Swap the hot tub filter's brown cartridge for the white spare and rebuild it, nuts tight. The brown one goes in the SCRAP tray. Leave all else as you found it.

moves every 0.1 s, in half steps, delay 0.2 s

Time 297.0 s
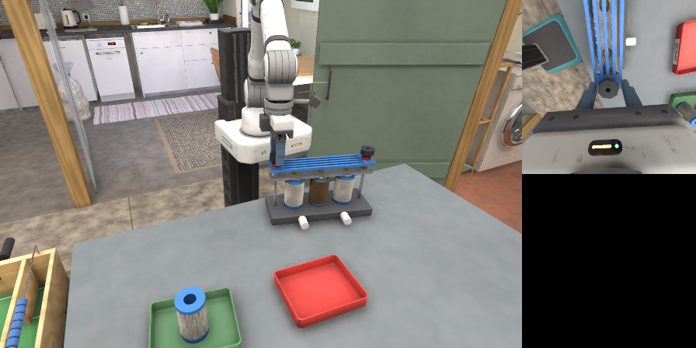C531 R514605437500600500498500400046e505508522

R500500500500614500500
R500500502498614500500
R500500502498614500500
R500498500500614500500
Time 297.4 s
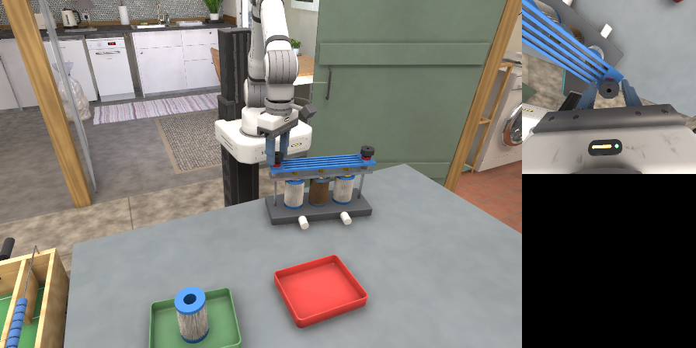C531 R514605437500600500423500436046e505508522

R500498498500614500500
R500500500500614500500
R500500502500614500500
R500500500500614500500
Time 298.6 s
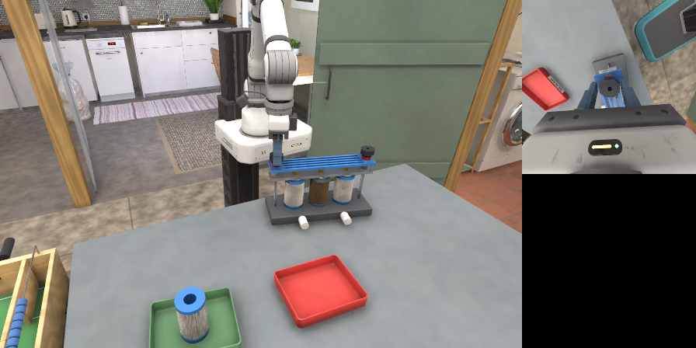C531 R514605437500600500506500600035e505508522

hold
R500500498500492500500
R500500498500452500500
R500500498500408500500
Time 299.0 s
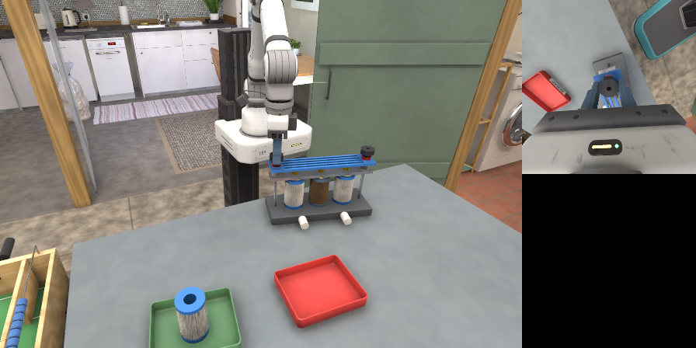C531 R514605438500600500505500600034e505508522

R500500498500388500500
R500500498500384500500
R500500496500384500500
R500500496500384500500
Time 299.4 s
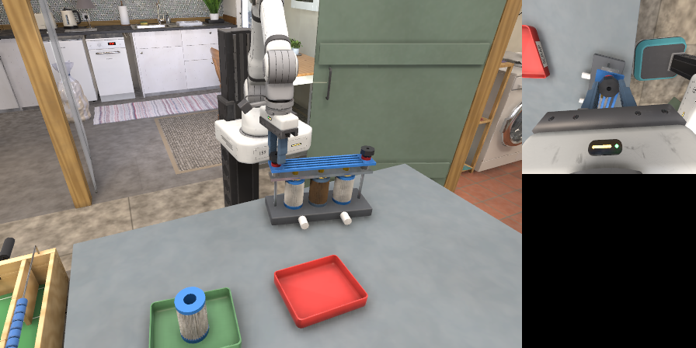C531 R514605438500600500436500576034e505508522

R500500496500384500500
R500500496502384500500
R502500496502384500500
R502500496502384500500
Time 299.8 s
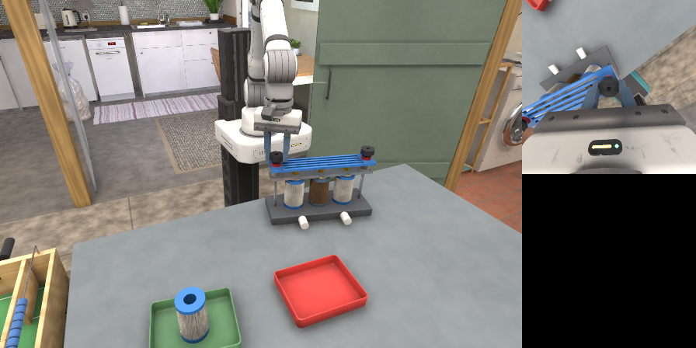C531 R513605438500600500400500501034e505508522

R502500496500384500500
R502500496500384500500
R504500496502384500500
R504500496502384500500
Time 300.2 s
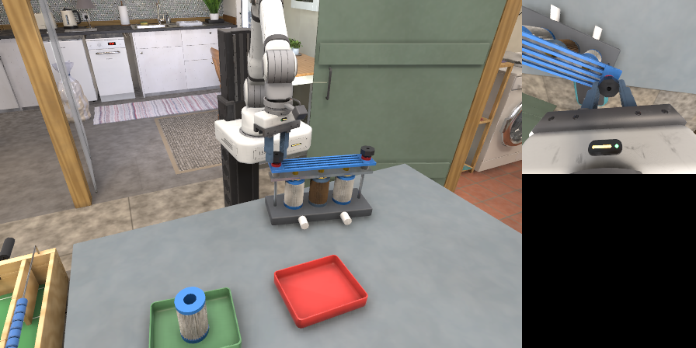C531 R513605438500600500433500425034e505508522

R504500498500384500500
R504500498500384500500
R504500498502384500500
R504500498502384500500
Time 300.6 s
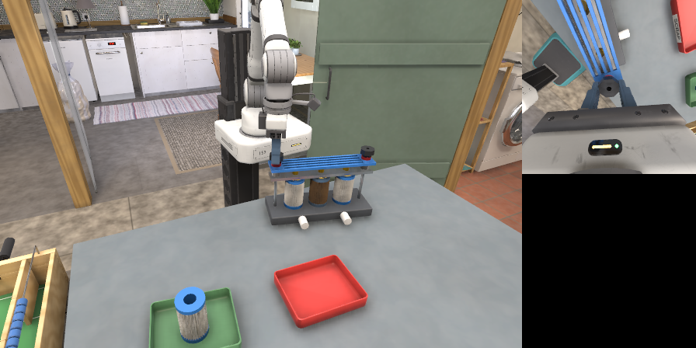C531 R513605437500600500513500401034e505508522

R504500498502384500500
R504500500502384500500
R504500500502384500500
R504500500502392500500
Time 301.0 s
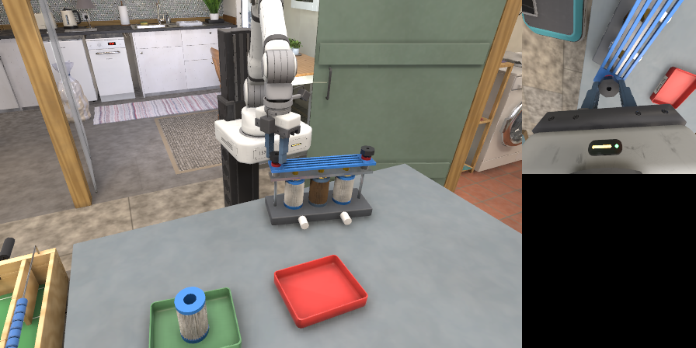C531 R513605437500600500583499445034e505508522

R504500500502432502500
R502500500500474502500
hold
hold
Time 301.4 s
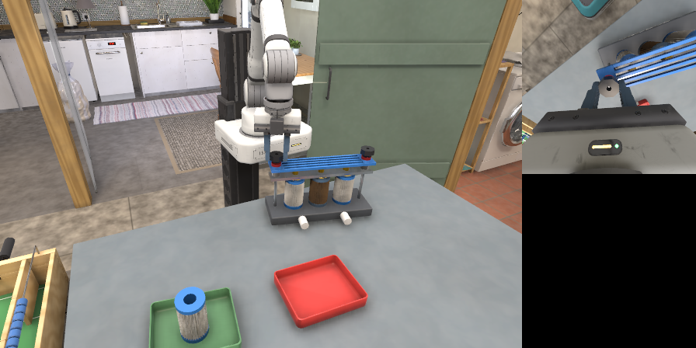C531 R513605437500600500600500492034e505508522

R502500500500498500512
hold
hold
hold
R500500500500508502500
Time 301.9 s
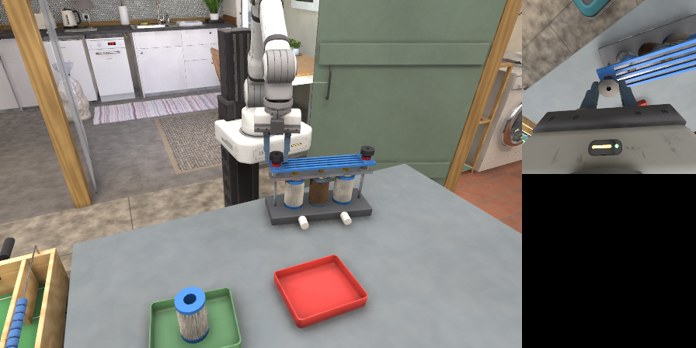C531 R514605437500600500600500493045e505508522

R500500500500548502500
R500498500500590500500
R498498502500610500500
R500500502500614500500
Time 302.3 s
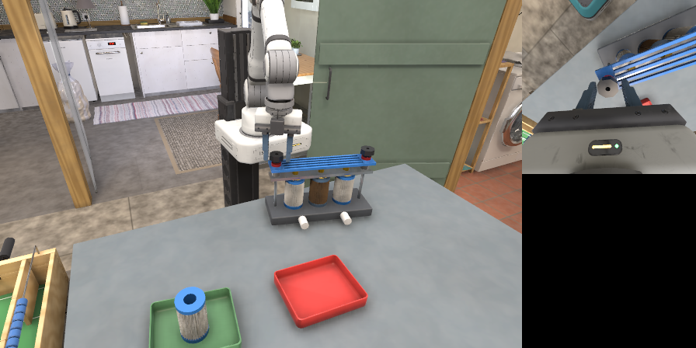C531 R514605437500600500595500469046e505508522

R500500500500614500500
R500500500500614500500
R500500500500614500500
R500500500500614500500
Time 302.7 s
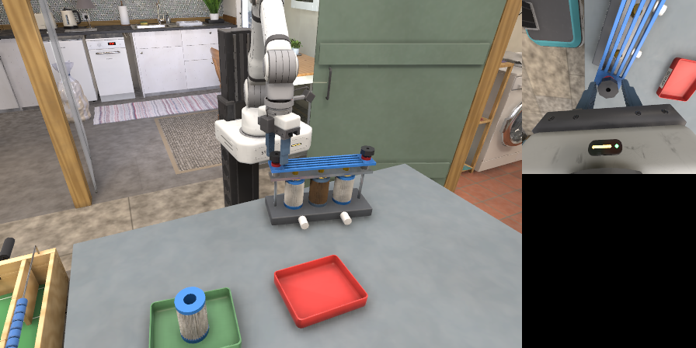C531 R514605437500600500540500408046e505508522

R500500500500614500500
R500500500500614502500
R500500500500614502500
R500500500498612500500
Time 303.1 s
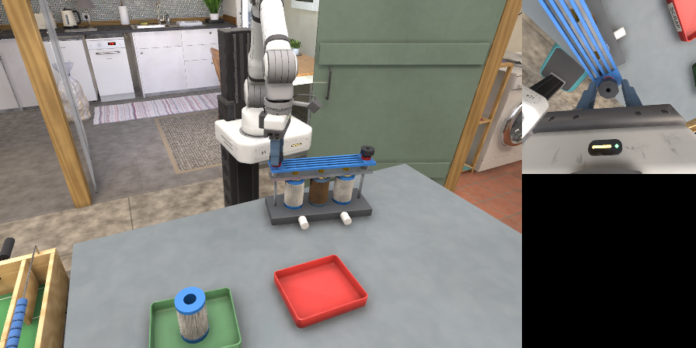C531 R514605437500600500456500410046e505508522

R500500502498612500500
R500498502500614500500
R500498500500614500500
R500500498500614500500
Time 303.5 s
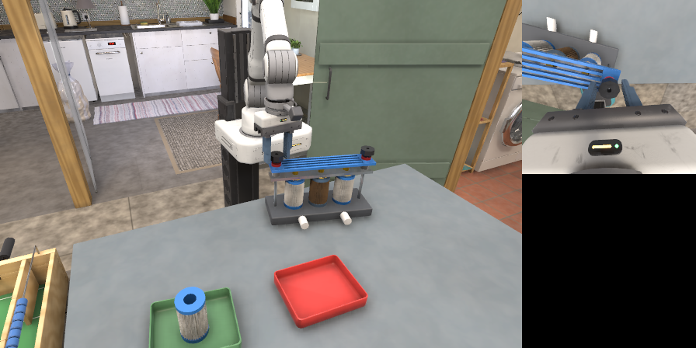C531 R514605437500600500404500474046e505508522

R500500500500614500500
R500500500500614500500
R500500500498614500500
R500500500498614500500
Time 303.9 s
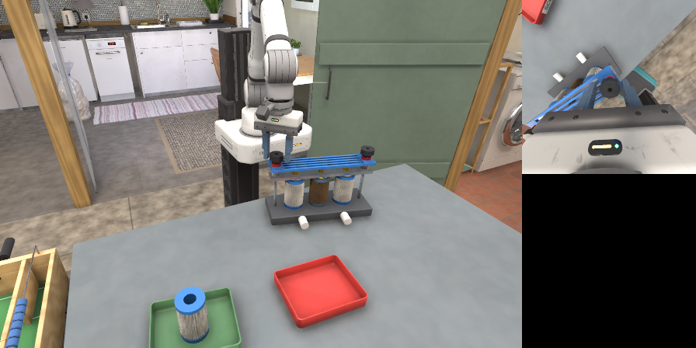C531 R514605437500600500417500556046e505508522

R500498502500614500500
R500498500500606500460
R500500500500566500460
R500500500500524500460
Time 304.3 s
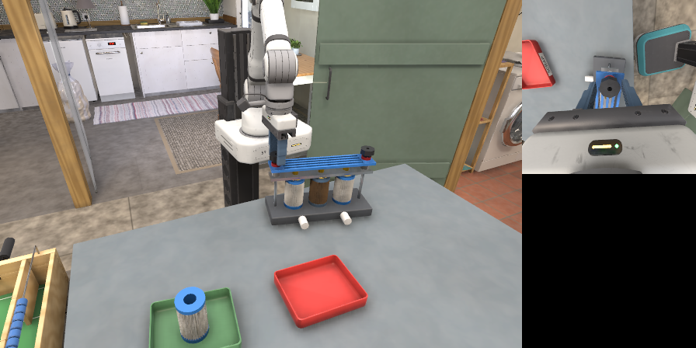C531 R514605437500600500487500599046e505508522

hold
R500500500500500500463
hold
R500500498500490500500
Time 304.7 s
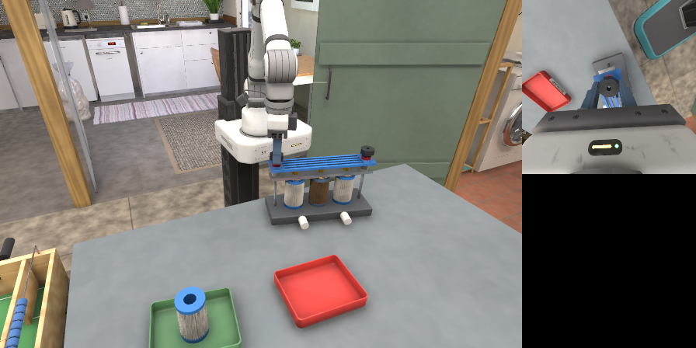C531 R514605437500600500507500600034e505508522

R500500498500450500500
R500500498500410500500
R500500498500390500500
R500500498500384500500
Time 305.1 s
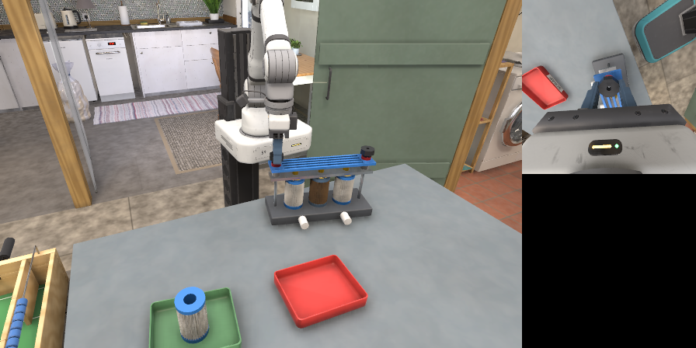C531 R514605438500600500483500599034e505508522

R500500496500384500500
R500500496500384500500
R500500496500384500500
R500500496500384500500
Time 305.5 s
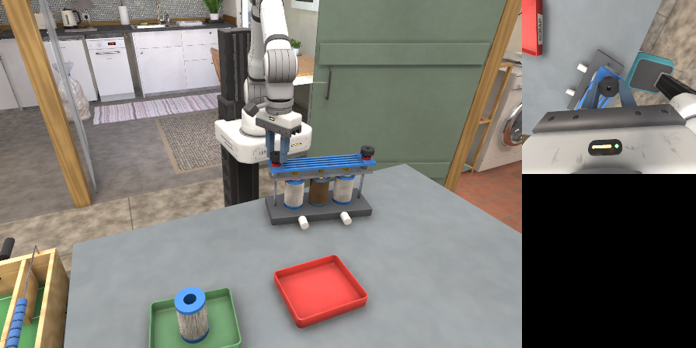C531 R514605438500600500415500553034e505508522

R502500496502384500500
R502500496502384500500
R502500496502384500500
R502500496500384500500
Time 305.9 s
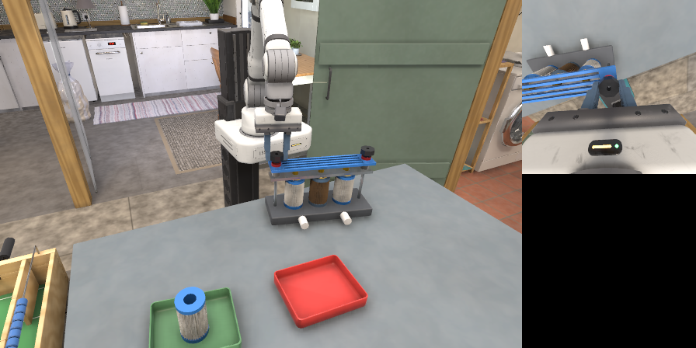C531 R513605438500600500405500470034e505508522

R504500496500384500500
R504500496502384500500
R504500496502384500500
R504500498500384500500
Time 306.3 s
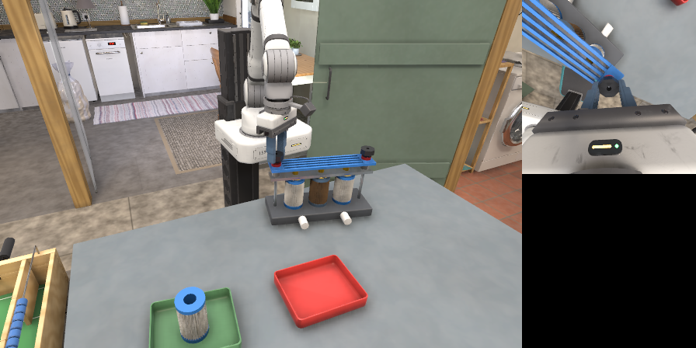C531 R513605438500600500460500408034e505508522

R504500498500384500500
R504500498502384500500
R504498498502384500500
R504494500502384500500
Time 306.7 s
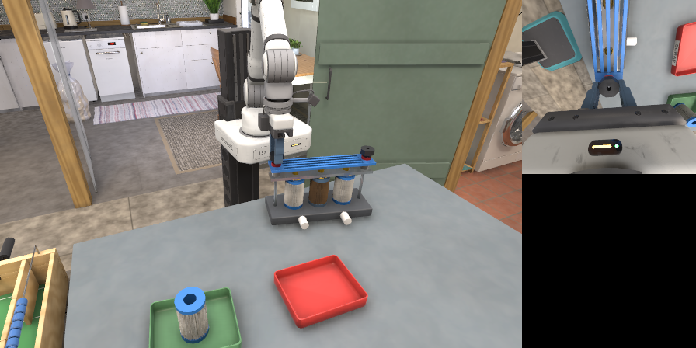C531 R513605437500600500543500410034e505508522

R504492500502384500500
R502494500500392500500
R502496500500432500500
R502498500500476498500
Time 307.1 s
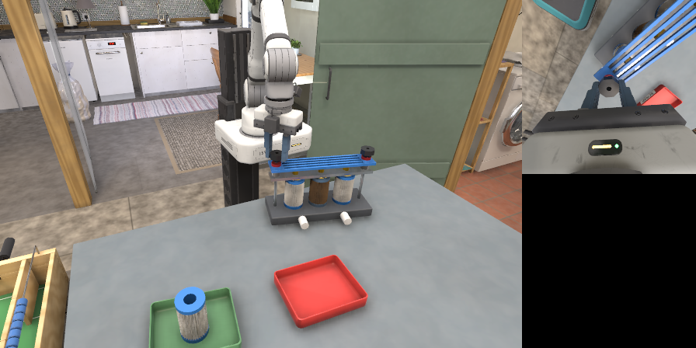C531 R514604437500600500596500473034e505508522

R500498500500496498500
hold
R500496500
R500482500500502500500
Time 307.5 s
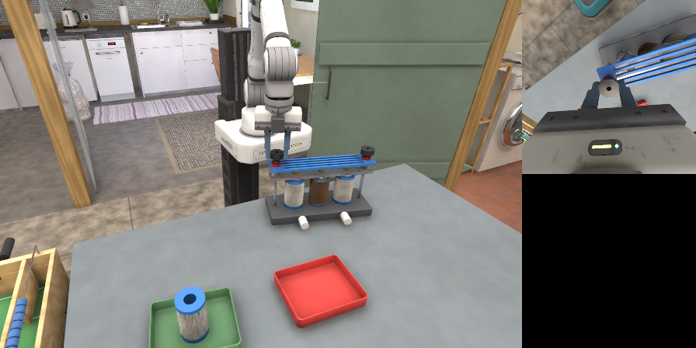C531 R514604437500600500600500493034e505508522

R498468500500508500500
R487468493500524500500
R471480483500544500500
R460502475500570500500
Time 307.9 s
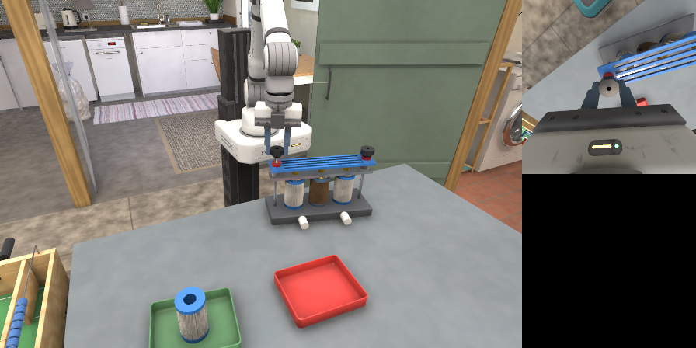C531 R513599437500600500599500489034e504507524

R454516472500592502500
R456524474500604502500
R462526477500608500500
R466530479498608500500
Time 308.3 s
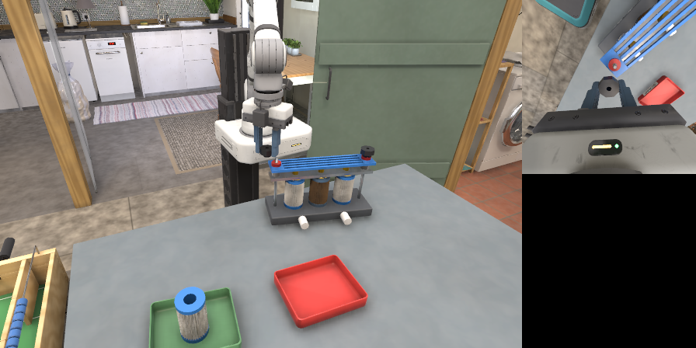C531 R505600432500600500577500436034e502509518

R469532481498608502500
R473536484500608502500
R477540486500608500500
R479546488500608500500
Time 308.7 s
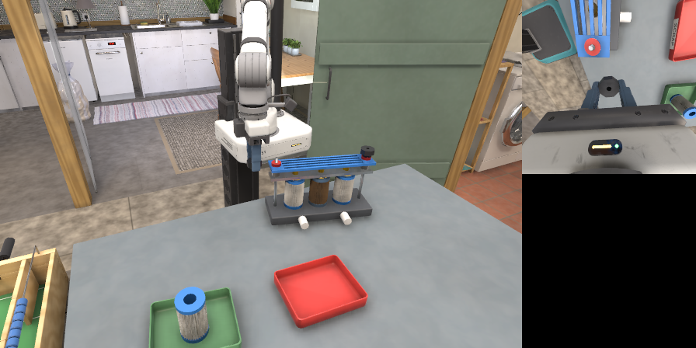C531 R497607427500600500506500400034e499513513

R481550490500608500500
R485562491498606502500
R491574493498596502500
R494588496500562500500
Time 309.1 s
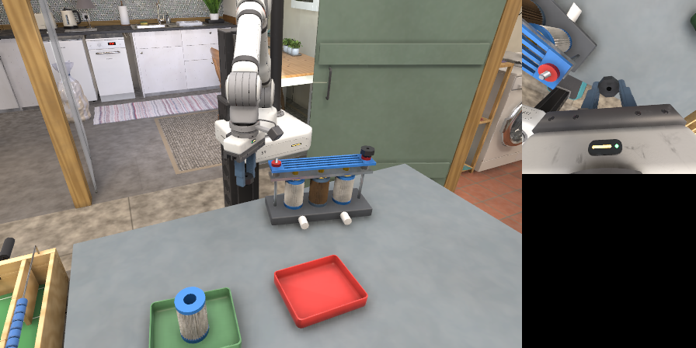C531 R493617424500600500432500427034e497517507

R498598498500528500500
R500594500
R500578500
R500554502
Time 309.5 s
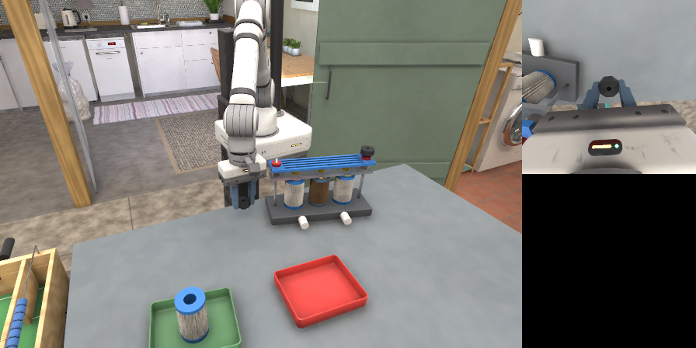C531 R492637424500600500409500459034e496524498

R500534500
R500516500
R500506500
R500504500
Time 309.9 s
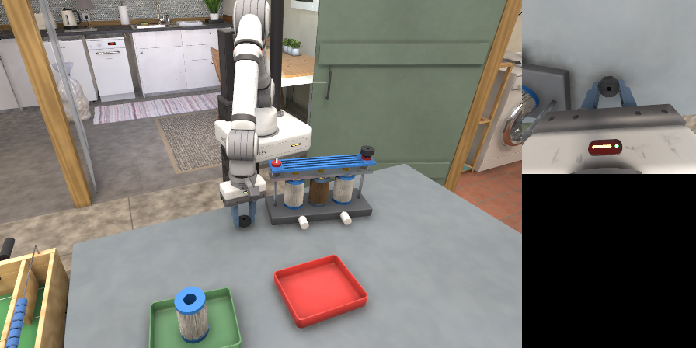C531 R492648424500600500409500459034e496528494

hold
hold
R500502500500500500518
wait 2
R500496500
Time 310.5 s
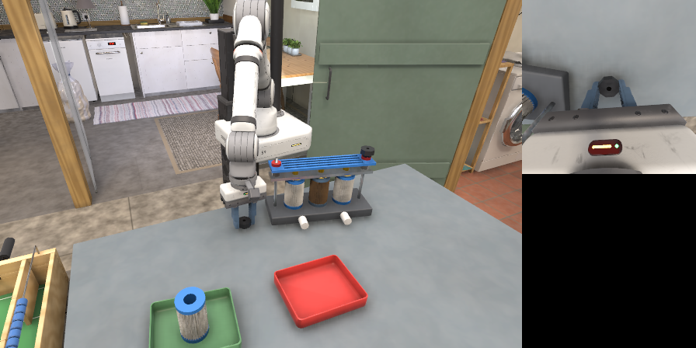C531 R492648424500600500409500459036e496528494

R500478502
R500458502500502500500
R500430500500512500500
R500408500500522500500
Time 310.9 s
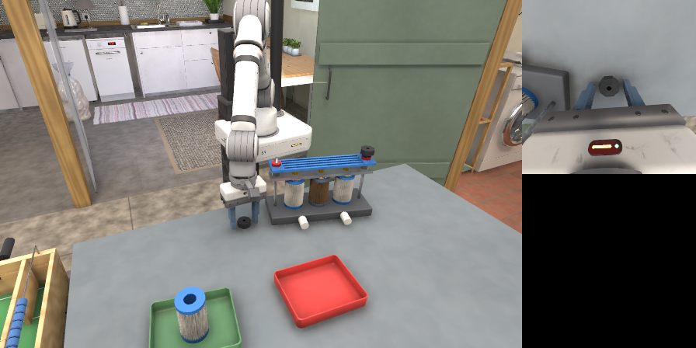C531 R492646424500600500409500459052e496526496

R500394500500532500500
R500392502500542500500
R510392503500550500500
R524396506500556500500
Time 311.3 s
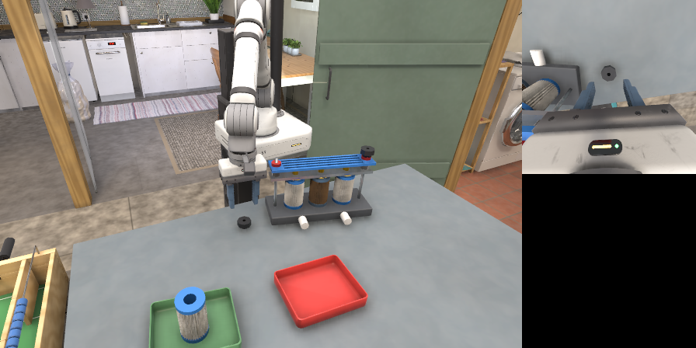C531 R492625424500600500403500477052e497518505

R545406512500562500500
R565422520500566500500
R584440523500570500500
R594456526500574498500
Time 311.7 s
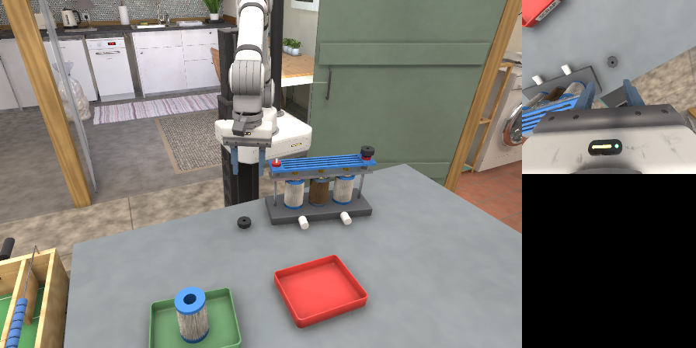C531 R499604426500600499402500521052e501512515

R600472527500574498500
R604480529500574500500
R606486529500574500500
R606488529500574498500
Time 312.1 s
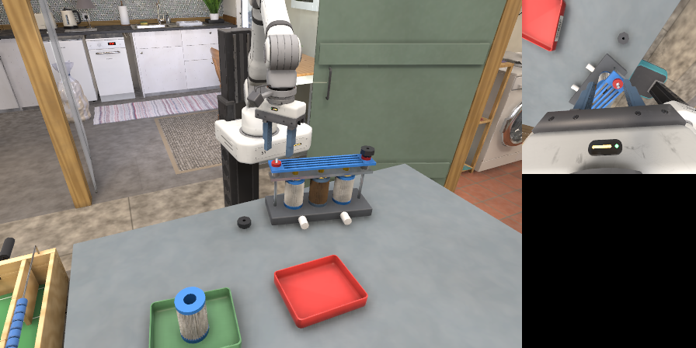C531 R520595432500600500427500569052e508509521

R604490529500570498500
R604490529500566500500
R606492529500562500500
R604494527500556498500
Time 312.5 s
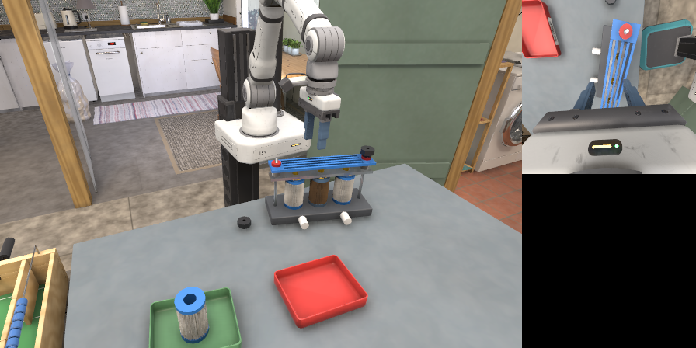C531 R543593438500600500473500596052e516508524

R602496527498548498500
R598500526498540498500
R578510523500528500500
R553518515500516500500
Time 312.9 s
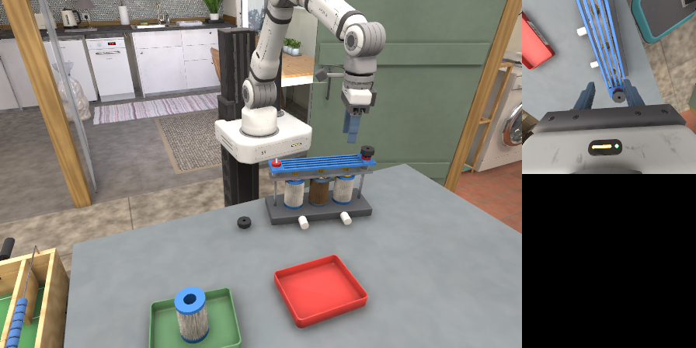C531 R566591444500600499512501599052e524509524

R528520506500508498500
R508518505
R500512502
R498506500
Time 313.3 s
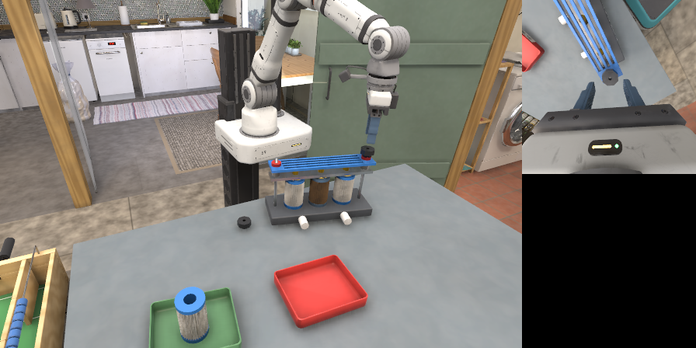C531 R576595447500600500523500597052e527511523

hold
R500502500
hold
R500500500
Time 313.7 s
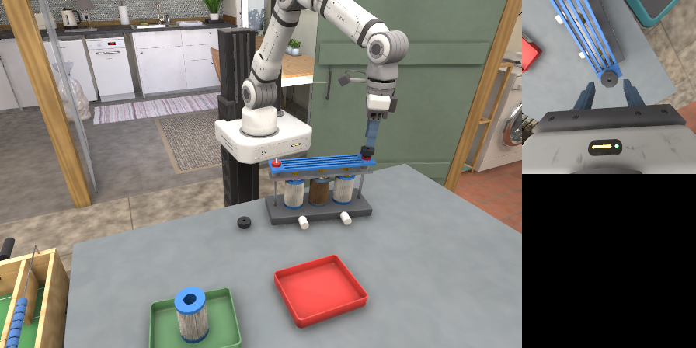C531 R575596447500600500523500597052e527511523

hold
hold
R500512500
R500524502500498500500
R500532502
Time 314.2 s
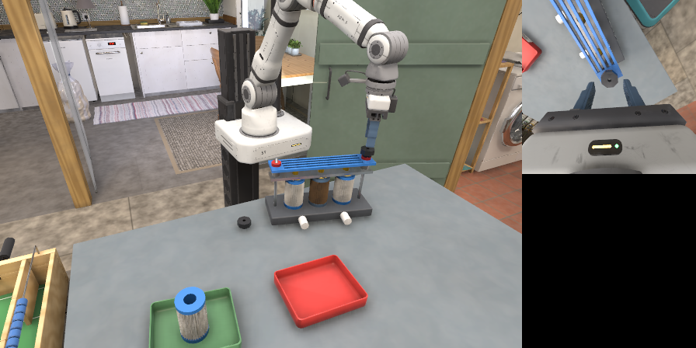C531 R575598447500600500523500597052e527511523

R500534502
R500528500
R500520500
R500510500
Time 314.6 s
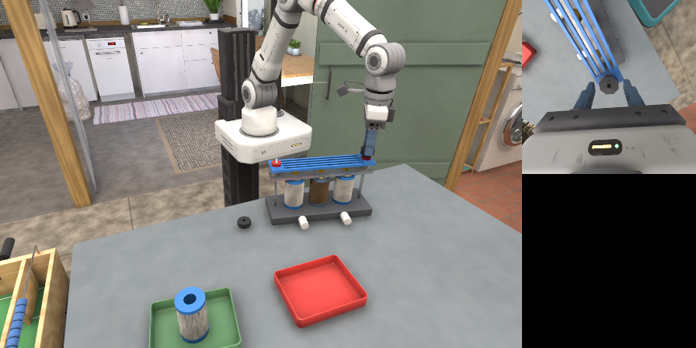C531 R575604448500600500522500597052e528512521

hold
hold
R500500500500500500460
R500500500500500500460
R500500500500500500460
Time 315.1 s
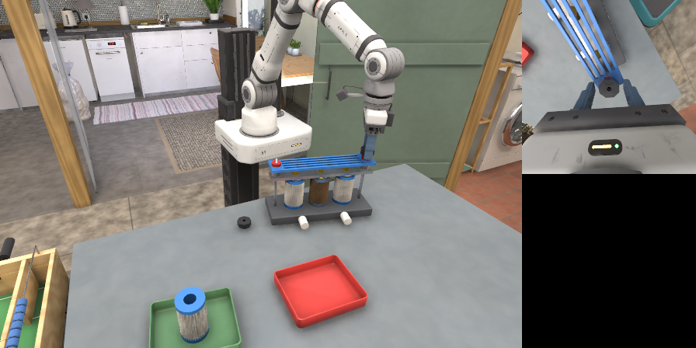C531 R575606447500600500522500597052e529513521

R500498500500500500460
R500498500500500500465
hold
R500498500500476500500
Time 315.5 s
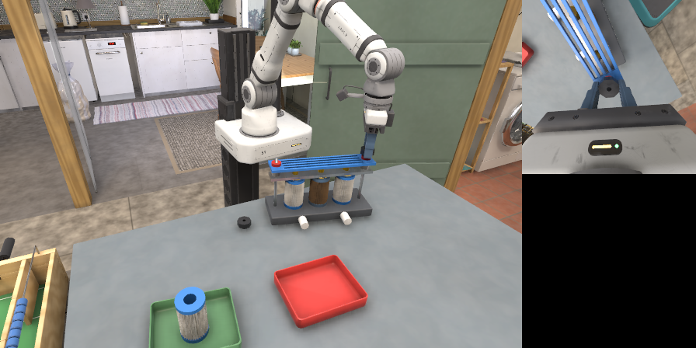C531 R576606448500600500522500597034e529513521

R500498500500432500500
R500498500500400500500
R500498500500392500500
R500498500500392500500
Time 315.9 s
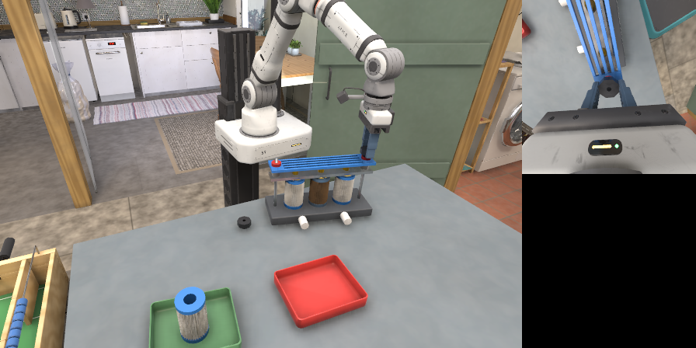C531 R576606448500600500479500598034e529513521

R500498498502392500500
R500498498502390500500
R500498498500390500500
R500498498500390500500
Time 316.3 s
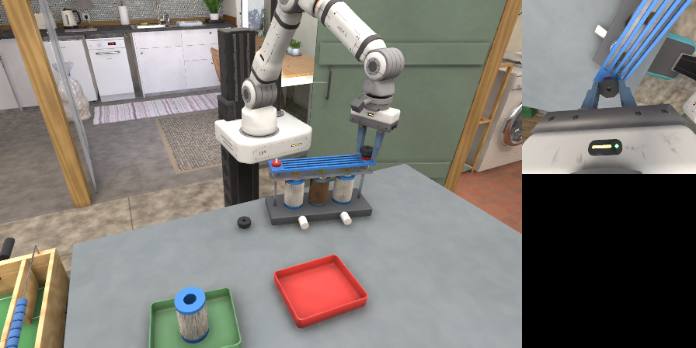C531 R575606448500600500414500551034e529513521

R500498498500392502500
R502498498500392502500
R502498498502390502500
R502498498500390502500
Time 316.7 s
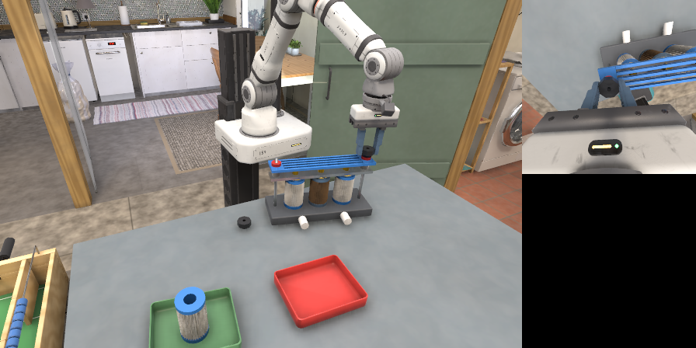C531 R575606448501600500404500473034e529512521

R502498498500392500500
R502498498500392500500
R502498498500390500500
R504498498500390500500
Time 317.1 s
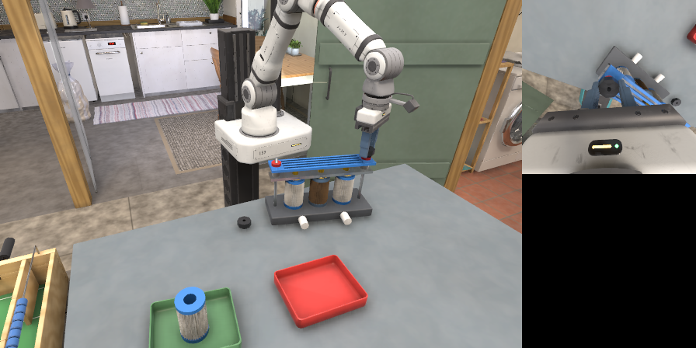C531 R575606448500600500454500411034e529512521

R504498498500390500500
R504498500500390500500
R504498500500392500500
R504498500500392502500
